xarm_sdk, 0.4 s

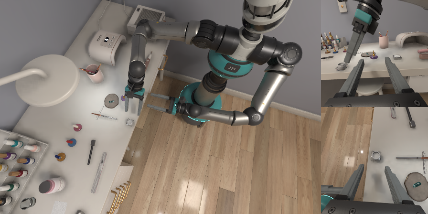R 409 -404 54, 52 1 -85, 2 -100 -1, 54. L 323 -336 53, 5 -100 -1, -100 -5 0, 54. Camera 625 -229 785, -36 -6 -93, -30 95 5
right.set_servo_cartesian([409.3, -404.2, 54.4, -179.6, -31.6, 0.8])
right.set_gripper_position(572)
left.set_servo_cartesian([323.2, -335.9, 53.5, -163.5, -89.1, -103.6])
left.set_gripper_position(576)

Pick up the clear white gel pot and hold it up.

right.set_servo_cartesian([436.0, -406.2, 50.9, -179.6, -31.6, -0.2])
right.set_gripper_position(577)
left.set_servo_cartesian([323.1, -335.8, 53.7, -162.5, -89.2, -104.6])
